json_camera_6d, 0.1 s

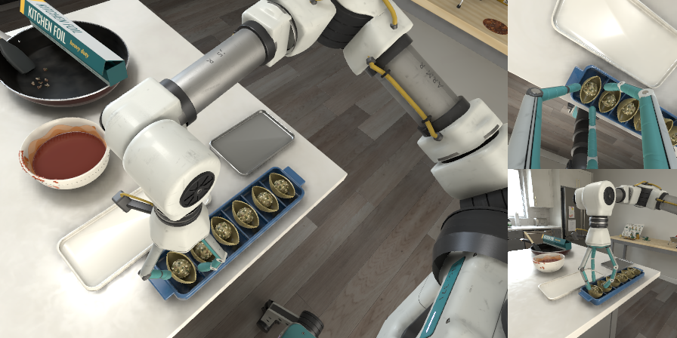R -125 162 605, -14 56 82, 69 -53 48, 54, tips 0 -33 199, 29 17 200, -29 17 200. Base. Camera 656, 14 -56 -81
{"arm": {"position": [-0.125, 0.162, 0.605], "rotation": [-0.707, -0.634, 0.313, 0.694, -0.534, 0.484], "gripper": 0.054, "thumb": [0.000, -0.033, 0.199], "index": [0.029, 0.017, 0.200], "middle": [-0.029, 0.017, 0.200]}, "base": [0.000, 0.000, 0.000]}

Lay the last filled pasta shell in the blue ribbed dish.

{"arm": {"position": [-0.119, 0.137, 0.568], "rotation": [-0.707, -0.634, 0.314, 0.694, -0.534, 0.483], "gripper": 0.054, "thumb": [0.000, -0.033, 0.200], "index": [0.029, 0.017, 0.200], "middle": [-0.029, 0.017, 0.200]}, "base": [0.000, 0.000, 0.000]}
